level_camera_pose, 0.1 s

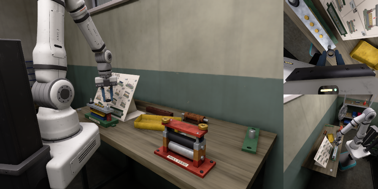R -195 253 914, 0 100 0, 97 0 24, 29. Base. Camera 402, -1 25 97, 100 5 0
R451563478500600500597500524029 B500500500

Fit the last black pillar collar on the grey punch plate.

R450565479500600500597500524000
